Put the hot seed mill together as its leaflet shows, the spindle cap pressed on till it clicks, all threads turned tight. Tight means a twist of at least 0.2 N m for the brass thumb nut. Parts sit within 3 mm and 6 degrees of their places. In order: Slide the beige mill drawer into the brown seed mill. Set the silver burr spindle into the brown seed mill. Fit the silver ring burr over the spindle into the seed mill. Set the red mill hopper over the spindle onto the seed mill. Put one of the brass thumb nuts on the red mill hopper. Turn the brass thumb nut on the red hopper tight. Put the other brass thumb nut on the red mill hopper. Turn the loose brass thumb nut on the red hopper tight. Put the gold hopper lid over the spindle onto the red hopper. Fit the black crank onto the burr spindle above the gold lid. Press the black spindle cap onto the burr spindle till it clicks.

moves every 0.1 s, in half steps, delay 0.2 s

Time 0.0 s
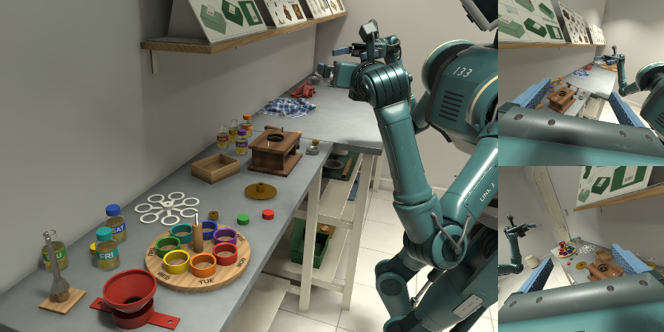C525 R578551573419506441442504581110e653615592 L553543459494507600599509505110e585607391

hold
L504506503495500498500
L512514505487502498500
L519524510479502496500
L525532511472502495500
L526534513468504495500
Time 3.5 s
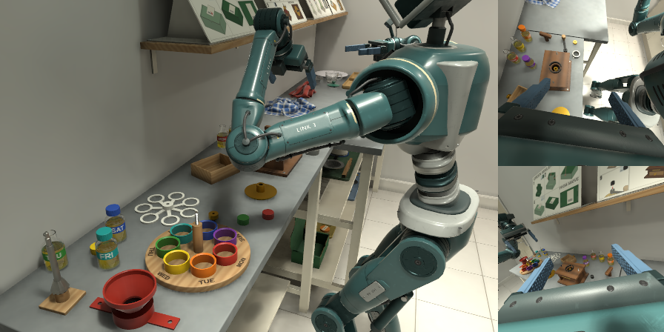C525 R589551601401506485485504599110e665615583 L528562511534575556585500448110e497579435

hold
hold
hold
hold
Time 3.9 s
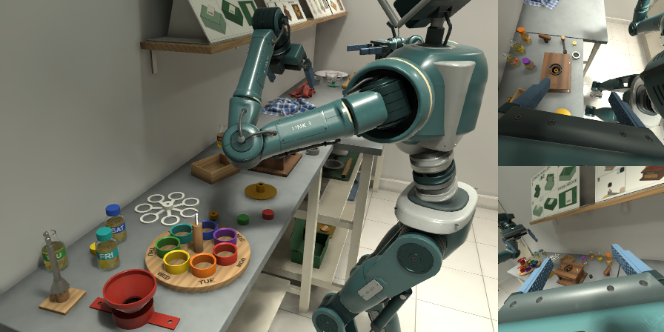C525 R590551600401506486486504599110e665615582 L529562511534575556585500447110e497579435

hold
L501512506497508502500e498494497
L502528515493514504500e497490499
L502542520491522508500e498500517
L502550524490528510500e498498524
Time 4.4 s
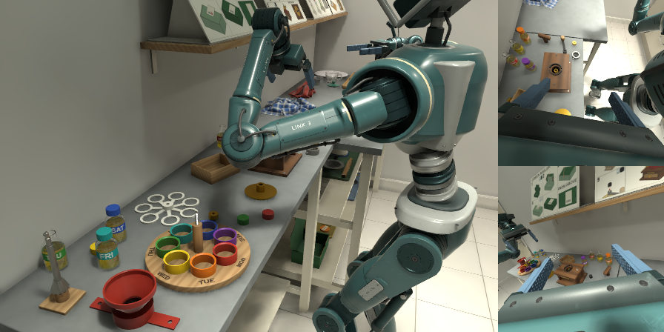C525 R590551600401506486486504599110e665615582 L529564512536577553583500444110e497578435

L501554527488530511500e496492525
L500556528486530512500e494486526
L497556527487530514500e494486531
L497554527490528515500e497492536
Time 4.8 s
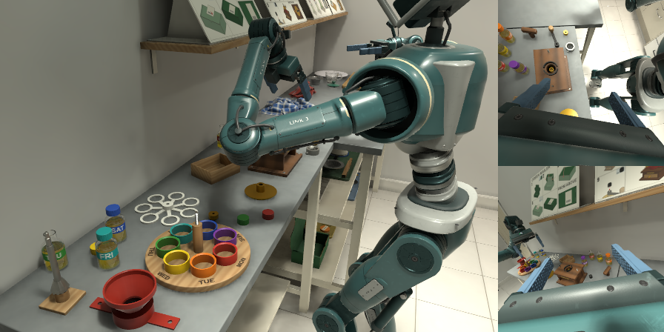C525 R590551600401506486486504599110e665615582 L529575517539584538569500428110e496577441

L496552525490528515500e496488530
L493550525489528518500e496484534
L490548524490528519500e497482536
L488546523492530518500e498478533
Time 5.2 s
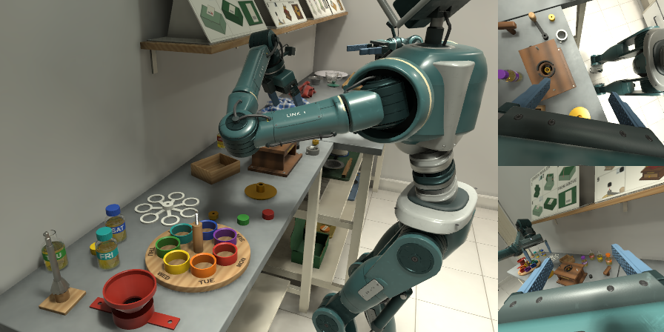C525 R590551600401506486486504599110e665615582 L528587523536591522551500414110e495574448

L485542522492528518500e498474529
L482540521493528520460e499472531
L480536521496528521460
L475534521496528521460
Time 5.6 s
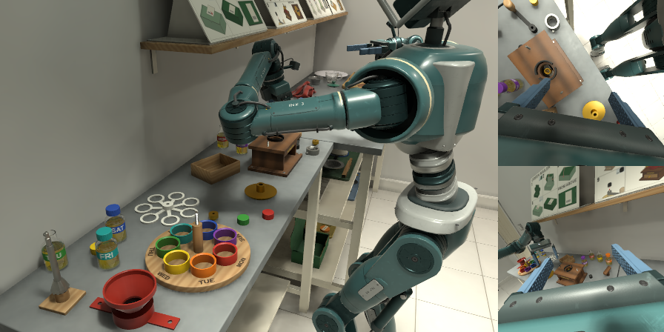C525 R590551600401506486486504599110e665615582 L526597528526596508531500405110e495569455

L471530518496528521460
L470526517497528520460e501480518
L465522515500528521460e499472510
L459520516500528521460e499480507
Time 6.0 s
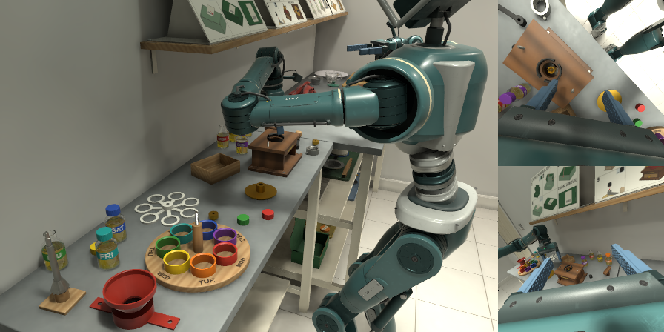C525 R590551601401506486486504599110e665615582 L520605532512599501509500400075e495567461

L453520518502528520462
L445518517503530517500
L436518517503532514500
L429520521504534511500
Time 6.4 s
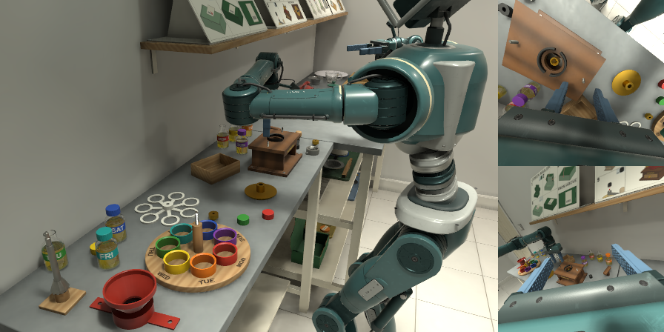C525 R590551601401506486486504599110e665615582 L510609536497600500487500401039e495564463

L422524521502534508500
L418528521500534504500
L420530522500534500500
L427534521498534497500
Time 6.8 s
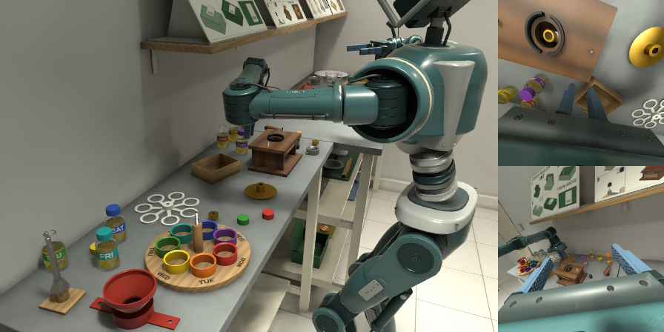C525 R590551600401506486486504599110e665615582 L494614540491600504462500407024e496565464

L442540515496534493500
L459542509495530491500
L478536506495522491500
L492524502494514494500
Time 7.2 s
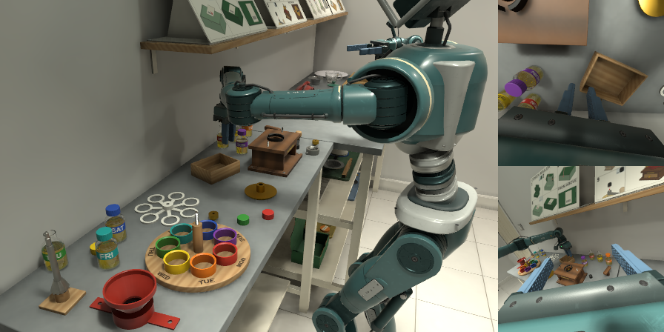C525 R590551600401506486486504599110e665615582 L479622544496600503440500420024e498567470

L500512500496508497500
L500504500
hold
hold
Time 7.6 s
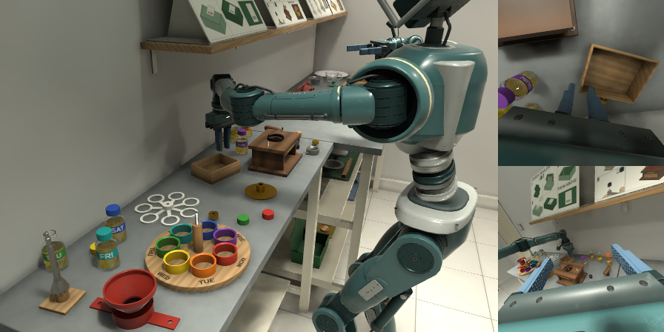C525 R590551601401506486486504599110e665615582 L477627545500600500432500426024e499568473

hold
L501516497
L500530496
L500536496
L499532498
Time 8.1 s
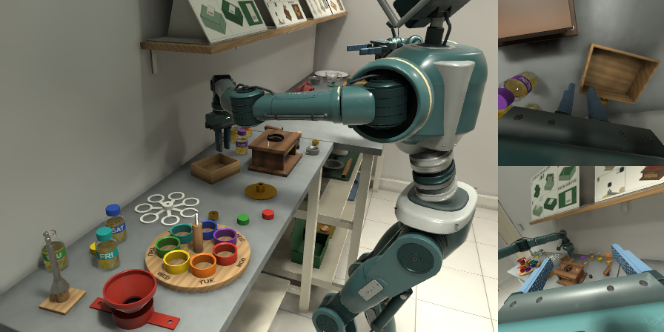C525 R590551600401506486486504599110e665615582 L478629544500600500432500426024e499570472

L502528499
L500522500
L500514500
hold
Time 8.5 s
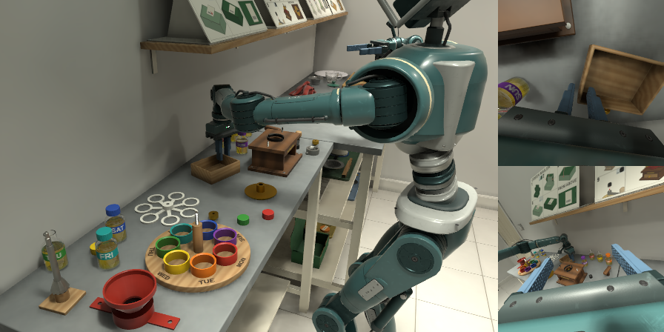C525 R590551600401506486486504599110e665615582 L478636544500600500432500426024e500573473

L500500500
L500500500500498500476
hold
hold
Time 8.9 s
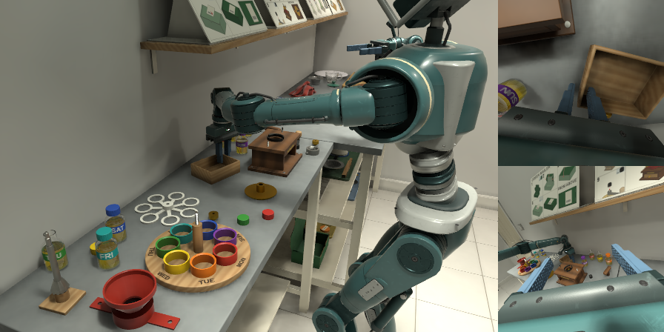C525 R590551600401506486486504599110e665615582 L477637544500600500433500426024e500573473

hold
hold
hold
hold
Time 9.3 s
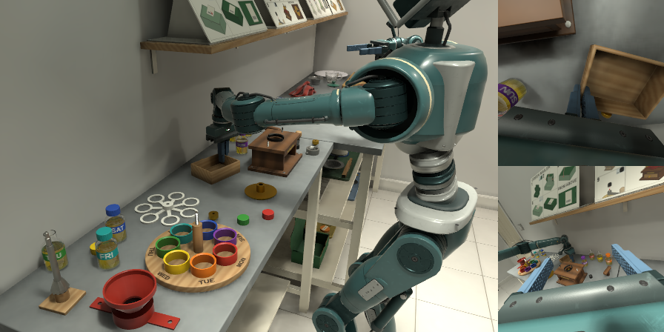C525 R590551600401506486486504599110e665615582 L478637544500600500433500426004e500573473

hold
L501488497500496500500
L502476495500492500500
L506468483500482500500
L516468471499472498500
L522468458498464497500
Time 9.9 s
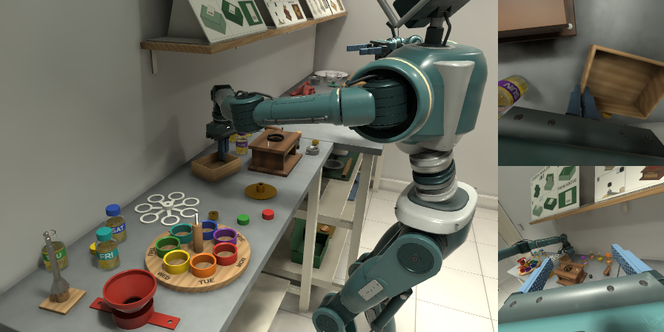C525 R590551601401506486486504599110e665615582 L478633542500600500439500421004e498572470

L529470449498462497500
L533474445499464498500
L537478443499464498500
L540482445499464498500
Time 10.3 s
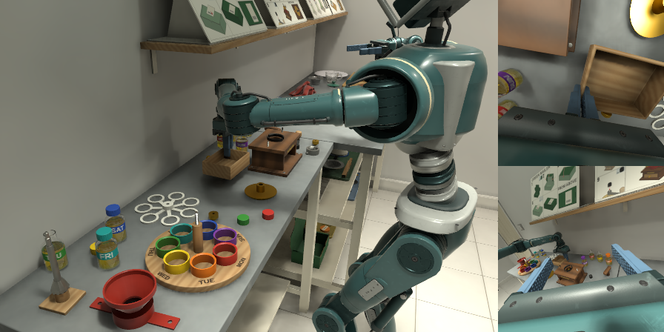C525 R590551600401506486486504599110e665615582 L484626532501600500463501407004e495570457

L542484449499464498500
L542486453499462498500
L542488456499462498500
L544490459499464498500
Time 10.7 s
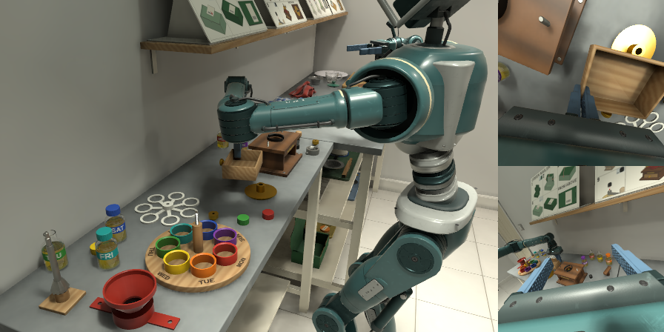C525 R590551600401506486486504599110e665615582 L493623520502600501490501400004e494569445

L544494464499464498500
L544496468498464501500
L544496473498462501500
L542496476500462500500
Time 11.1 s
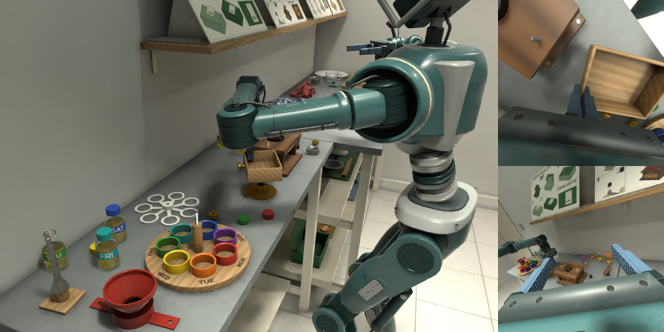C525 R590551600401506486486504599110e665615582 L503621512501600501518501402004e494569437

L541498479499464498500
L541500484499464498500
L542500488500462500500
L541502491498462501500
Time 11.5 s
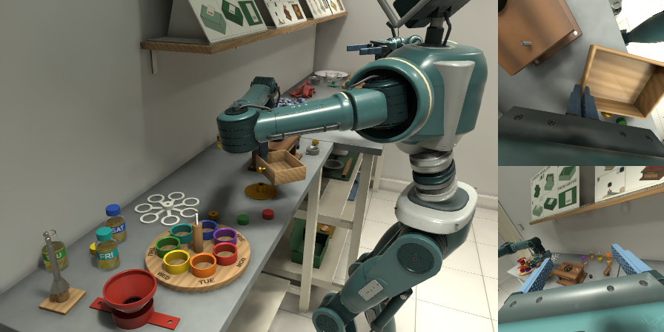C525 R590551600401506486486504599110e665615582 L512621507501600501545501411004e495570434

L540502494497464499500
L539502496499464498500
L537502500500464500500
L536504503500464500500
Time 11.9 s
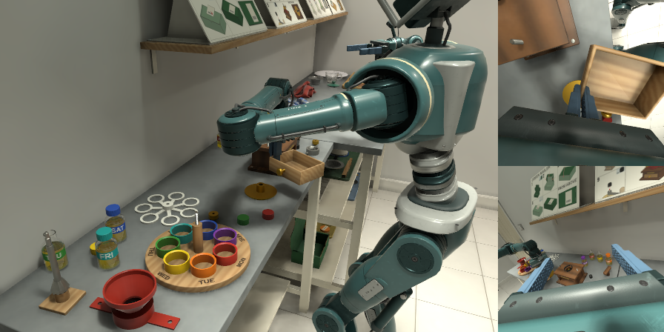C525 R590551601401506486486504599110e665615582 L521621506500600501569500427004e495572435

L535504505499462498500
L534504508499462498500
L535504510499464498500
L534504511499464498500
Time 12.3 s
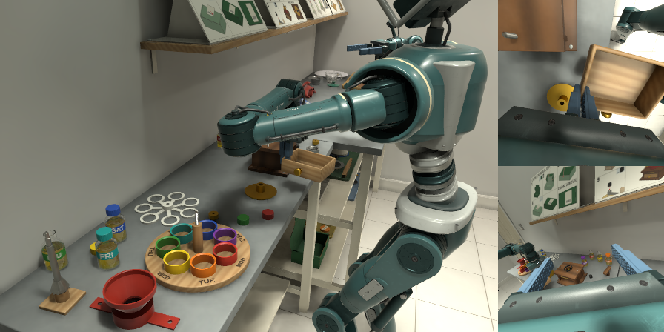C525 R590551600401506486486504599110e665615582 L529622507500600500586500450004e495574440

L532504512500464500500
L530506513500464500500
L528506514499462498500
L528506514499462498500
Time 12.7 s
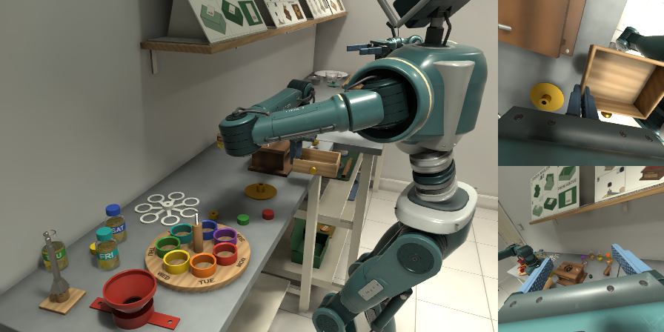C525 R590551600401506486486504599110e665615582 L536623509500600500597500475004e496577447

L528506517500464500500
L527508515500464500500
L527508515500462500500
L527508515502462499500
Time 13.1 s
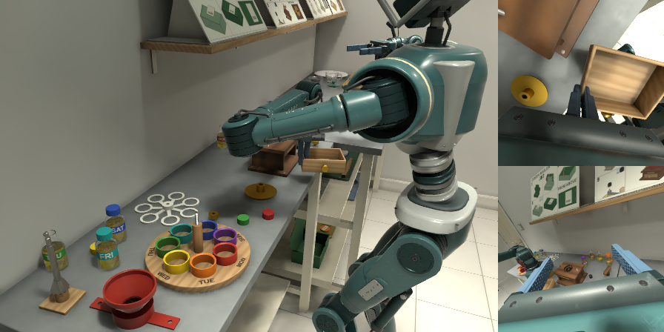C525 R590551600401506486486504599110e665615582 L542625513500600499600500504004e497580454

L524508514501464497500
L523508512501464497500
L521506513500464500500e504494528
L520506514500464500500e500480528
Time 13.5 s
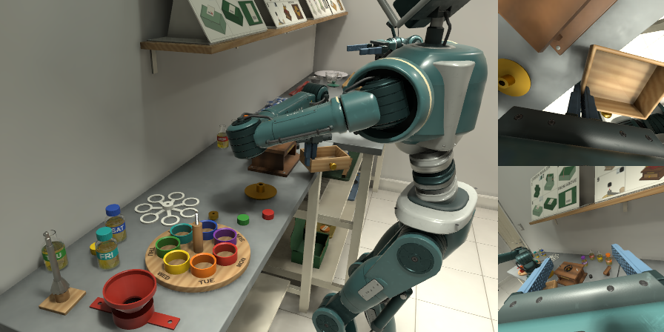C525 R590551600401506486486504599110e665615582 L547627516501600500595499532004e499584459

L520508514502462499500e504492523
L518508511502462499500
L515508510502464499500
L512506509500464500500
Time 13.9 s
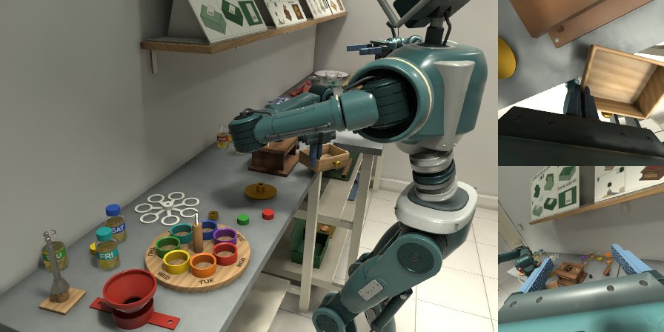C525 R590551600401506486486504599110e665615582 L551629518500600500582500558004e500583464

L512506509500464500500
L508506509502464499500
L504504507502464499500
L503504505500464500500e499496507
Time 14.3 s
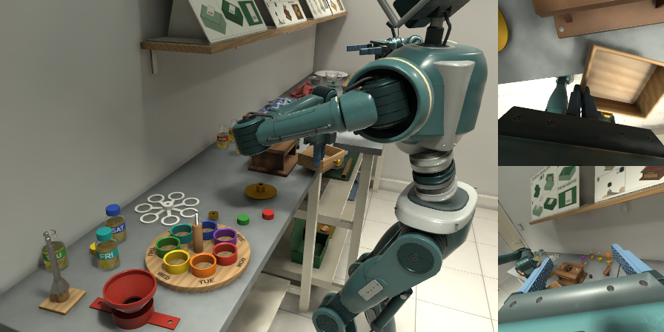C525 R590551601401506486486504599110e665615582 L554630521500600500563500578004e502586467

L503502505500466500500e496482509
L499500503500474500500
L498500501502482499500
hold
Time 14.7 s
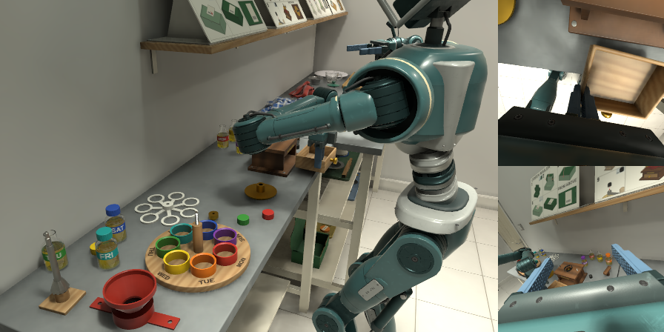C525 R590551601401506486486504599110e665615582 L554631521500600500542500591004e502584468

hold
hold
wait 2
L492504502
L479510507498498501500
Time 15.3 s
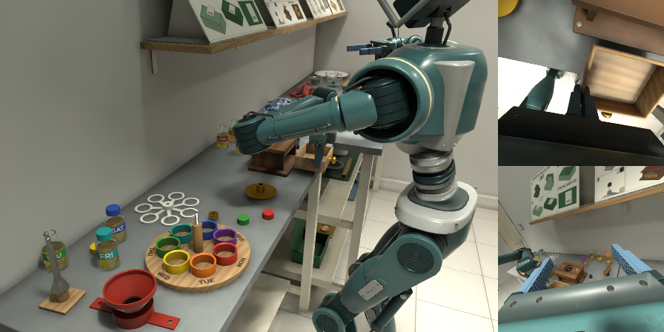C525 R590551600401506486486504599110e665615582 L554631521500600501538499592004e502585468

L471512509
L471508509
L474506508
L477502508
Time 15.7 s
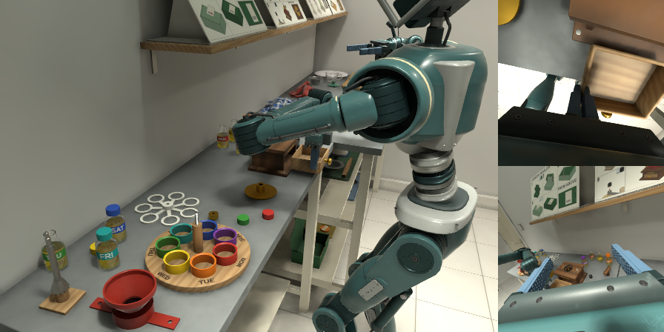C525 R590551601401506486486504599110e665615582 L549633523500600499537501593004e501585466

L476500511
L472500511
L470500512
L470500512
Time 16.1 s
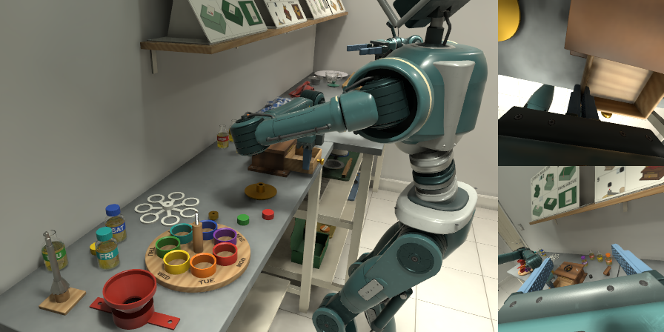C525 R590551600401506486486504599110e665615582 L544634525500600500537500593004e500584464

L472500511
L474498510
L479498507
hold
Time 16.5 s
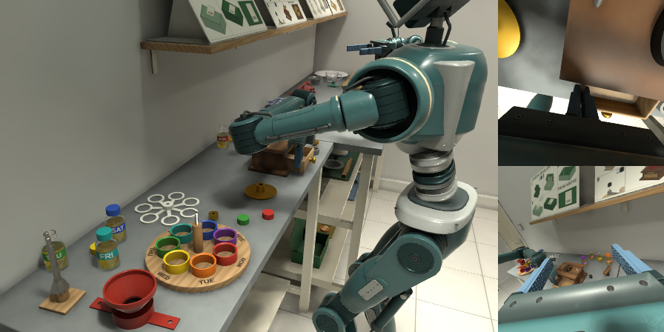C525 R590551600401506486486504599110e665615582 L538634528500600499537500593004e499583463

hold
hold
L501500502500500500516
hold
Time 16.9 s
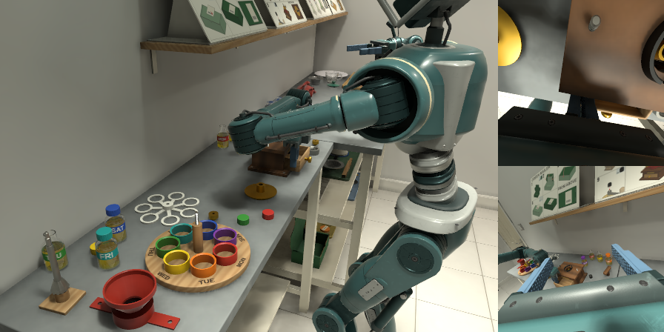C525 R590551600401506486486504599110e665615582 L536634528500600500537500593004e499582463

L500500500
hold
hold
hold
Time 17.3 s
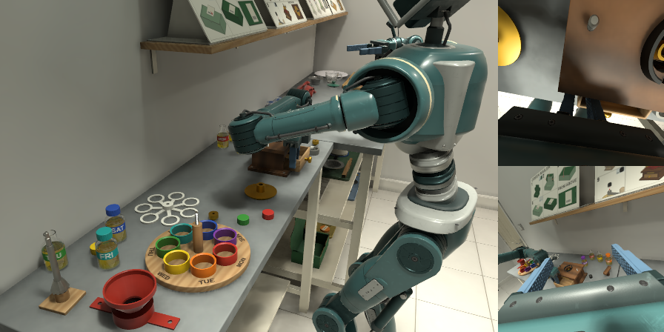C525 R590551600401506486486504599110e665615582 L536634528500600500537500593020e499582463

L500488500
L500464500
L503448501501500502520
L506446503501500506500
L511458508504500511500
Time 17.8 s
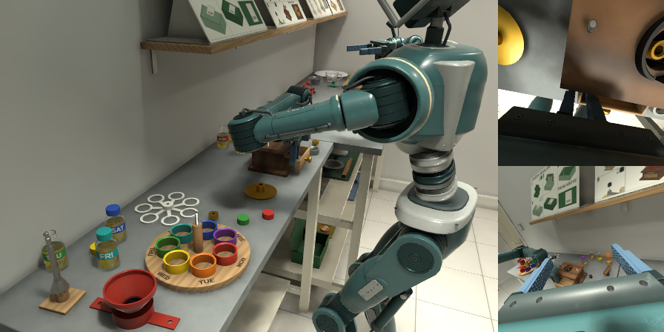C525 R590551600401506486486504599110e665615582 L536628528500600500537500593020e499579464

L516482512508500518500
L520500516509500525500e507486537
L524506519510502526500e510474547
L527504519511502528500e514464554
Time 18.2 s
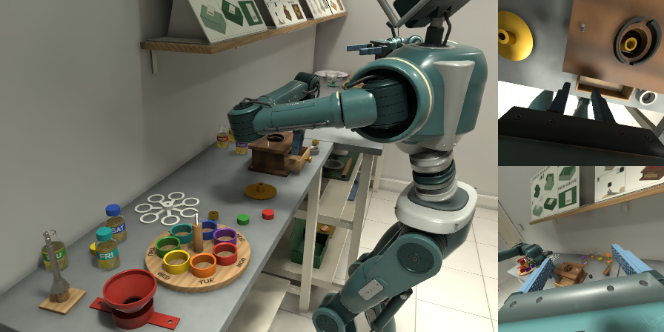C525 R590551600401506486486504599110e665615582 L538622530489599504537500593040e499576470

L527502519511500528500e520460560
L526502518511500528500e523456561
L526504518513500527500e531458563
L526504518513500527500e539464565
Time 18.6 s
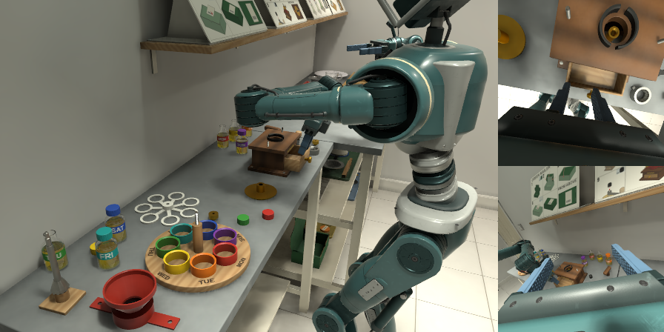C525 R590551600401506486486504599110e665615582 L544623535468594513538500593040e504567483

L526506518511500528500e544466567
L520520514508500523500e543480556
L509542508505500513500e530510533
L494550506e509522508
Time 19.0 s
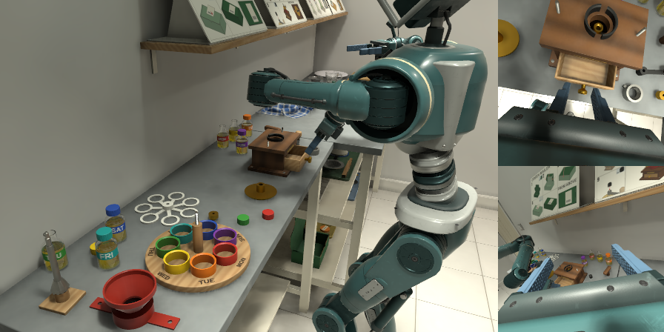C525 R590551600401506486486504599110e665615582 L550624538449583521538500593040e513560497

L482540508
L470522512500500500500
L466510512
L462502514
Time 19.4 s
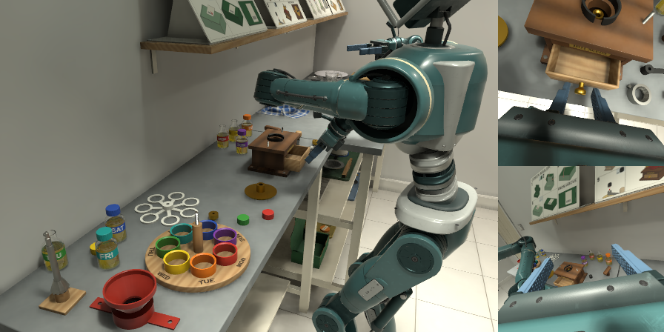C525 R590551600401506486486504599110e665615582 L547633540446581522538500593040e513564497

L460500515
L465498515
L472498511
L478500510
